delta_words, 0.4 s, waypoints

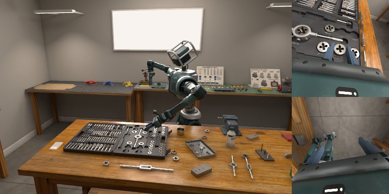R 48 516 2246, 0 100 -1, -7 1 100, 110. L 2 710 1507, -82 56 12, 14 0 99, 36. Base. Camera 756, 0 29 96, 100 1 0

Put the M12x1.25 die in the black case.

R right 0 L down 3 open 15 B500500500
